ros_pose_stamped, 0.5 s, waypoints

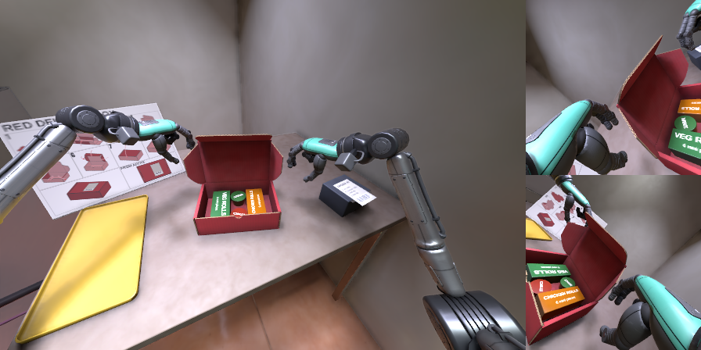R 557 -202 995, 31 20 -93, 79 49 37, 44, tips 15 18 124, 23 76 125, 6 76 125, -10 40 66, -22 39 59. L 664 130 1019, 29 -27 -92, -68 62 -39, 45, tips 15 -17 125, 24 -76 125, 7 -77 126, -10 -40 66, -22 -39 59. Base. Head -10 26. Camera 166 -17 1272, 80 -16 -58, -17 -98 3
right_pose: {position: {x: 0.5566, y: -0.2016, z: 0.9954}, orientation: {x: 0.479, y: 0.858, z: 0.165, w: 0.086}}
right_gripper: {position: 0.0436}
right_thumb: {thumb_x: 0.0150, thumb_y: 0.0175, thumb_z: 0.1240}
right_index: {index_x: 0.0233, index_y: 0.0762, index_z: 0.1249}
right_middle: {middle_x: 0.0065, middle_y: 0.0760, middle_z: 0.1248}
right_ring: {ring_x: -0.0096, ring_y: 0.0400, ring_z: 0.0655}
right_little: {little_x: -0.0216, little_y: 0.0391, little_z: 0.0591}
left_pose: {position: {x: 0.6636, y: 0.1301, z: 1.0187}, orientation: {x: -0.393, y: 0.897, z: -0.185, w: 0.080}}
left_gripper: {position: 0.0447}
left_thumb: {thumb_x: 0.0148, thumb_y: -0.0168, thumb_z: 0.1248}
left_index: {index_x: 0.0239, index_y: -0.0764, index_z: 0.1251}
left_middle: {middle_x: 0.0068, middle_y: -0.0766, middle_z: 0.1258}
left_ring: {ring_x: -0.0098, ring_y: -0.0402, ring_z: 0.0660}
left_little: {little_x: -0.0216, little_y: -0.0393, little_z: 0.0593}
base: {forward: 0.0000, left: 0.0000, turn_left: 0.000}
head: {pan: -0.178, tilt: 0.448}

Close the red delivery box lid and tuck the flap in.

right_pose: {position: {x: 0.6436, y: -0.2150, z: 1.0154}, orientation: {x: 0.436, y: 0.876, z: 0.183, w: 0.089}}
right_gripper: {position: 0.0432}
right_thumb: {thumb_x: 0.0151, thumb_y: 0.0176, thumb_z: 0.1240}
right_index: {index_x: 0.0233, index_y: 0.0763, index_z: 0.1248}
right_middle: {middle_x: 0.0063, middle_y: 0.0766, middle_z: 0.1249}
right_ring: {ring_x: -0.0096, ring_y: 0.0401, ring_z: 0.0647}
right_little: {little_x: -0.0212, little_y: 0.0390, little_z: 0.0582}
left_pose: {position: {x: 0.6628, y: 0.1298, z: 1.0189}, orientation: {x: -0.393, y: 0.897, z: -0.185, w: 0.079}}
left_gripper: {position: 0.0454}
left_thumb: {thumb_x: 0.0149, thumb_y: -0.0169, thumb_z: 0.1248}
left_index: {index_x: 0.0239, index_y: -0.0780, index_z: 0.1252}
left_middle: {middle_x: 0.0067, middle_y: -0.0773, middle_z: 0.1258}
left_ring: {ring_x: -0.0099, ring_y: -0.0393, ring_z: 0.0656}
left_little: {little_x: -0.0211, little_y: -0.0390, little_z: 0.0593}
base: {forward: -0.0002, left: -0.0001, turn_left: 0.000}
head: {pan: -0.175, tilt: 0.450}
